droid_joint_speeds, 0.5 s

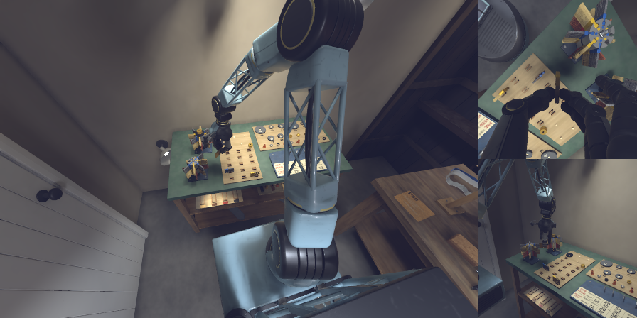R joints 16 32 29 114 -12 37 -20, 645 118 196, -1 14 -99, 78 62 8, 3, tips 0 -15 176, 30 79 178, 0 11 178, -30 19 178. Torso joints 559. Camera 13 184 904, 60 -16 -79, -26 -96 0

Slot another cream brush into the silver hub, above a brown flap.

[-0.23, 0.36, 0.26, -0.53, -0.33, 0.45, -0.68, 1.00, 0.000, 0.000, 0.000, 0.000, 0.000, 0.000, 0.000, 0.000, 0.000, 0.000, 0.000, 0.000, 0.000]
